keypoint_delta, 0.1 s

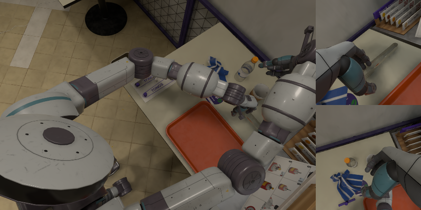R 507 775 453, -54 78 33, 82 57 -2, 46, tips 21 25 153, 34 91 155, 9 91 154. L 478 1029 333, 3 99 -11, -95 -1 -32, 56, tips 22 -20 153, 34 -97 154, 9 -96 155. Base. Camera 1884, 3 94 33, 100 -3 0

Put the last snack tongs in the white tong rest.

R500500500503502500496497500t500500500i500500500m500500500 L550503474503500493504499515t500501500i500499500m500500500
